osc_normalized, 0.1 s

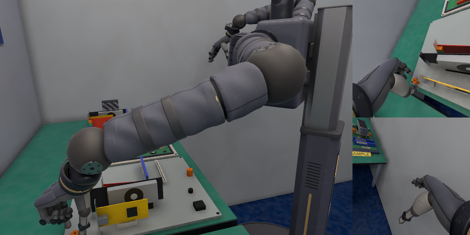R 460 -353 293, 0 0 -100, 100 0 0, 96, tips 15 -12 123, 21 106 124, 4 106 125, -13 107 122, -28 104 102. L 226 720 38, 0 0 -100, -99 -12 0, 18, tips 15 -24 125, 15 -69 125, 6 -44 75, -10 -40 66, -21 -39 60. Base. Camera -202 921 388, 59 -76 -29, -80 -60 -3

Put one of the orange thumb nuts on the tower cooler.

[0.000, 0.000, 0.000, 0.000, 0.000, 0.000, -1.00, 0.000, 0.000, 0.000, 0.000, 0.000, 0.000, 0.000, 0.000, 0.000, 0.000, 0.000, 0.000, 0.000, 0.000, 0.000, 0.002, 0.000, -0.031, 0.000, 0.000, 0.000, 0.64, 0.000, 0.000, 0.000, 0.000, 0.000, 0.000, 0.000, 0.000, 0.000, 0.000, 0.000, 0.000, 0.000, 0.000, 0.000, 0.000, 0.000, 0.000]
